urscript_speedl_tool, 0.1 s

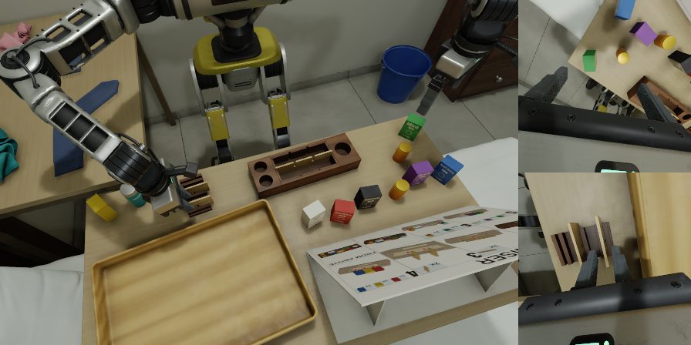R -205 634 303, 24 97 9, 34 0 -94, 23. L 378 495 486, 1 100 0, -76 0 -65, 110. Base. Camera 1471, -4 86 51, 100 5 0

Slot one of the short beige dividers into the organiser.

speedl(in_tool([-0.004, -0.002, 0.020, 0.00, 0.00, 0.00]), a=5) # right
rq_move(201) # right
speedl(in_tool([0.000, 0.000, 0.000, 0.00, 0.00, 0.00]), a=5) # left
rq_move(0) # left
set_base([0.000, 0.000, 0.00])
